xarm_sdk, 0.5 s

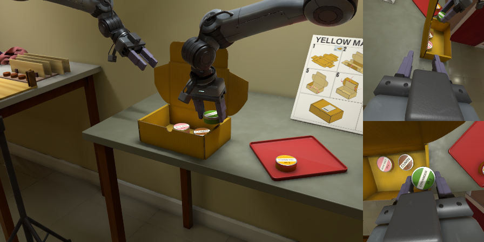R 334 -130 113, 34 -1 -94, -1 -100 0, 54. L 468 169 202, -14 -81 -57, -99 11 9, 48. Base. Camera -557 -537 532, 79 45 -41, 48 -88 -5
right.set_servo_cartesian([333.7, -130.0, 113.1, 179.9, -19.9, -0.6])
right.set_gripper_position(491)
left.set_servo_cartesian([468.1, 168.8, 202.3, 171.1, -54.8, -89.0])
left.set_gripper_position(438)
base.move(0.0, 0.0, 0.0)

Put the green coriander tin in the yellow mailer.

right.set_servo_cartesian([332.7, -12.0, 110.8, 179.8, -19.9, -0.5])
right.set_gripper_position(449)
left.set_servo_cartesian([468.1, 168.8, 202.6, 171.1, -54.8, -89.0])
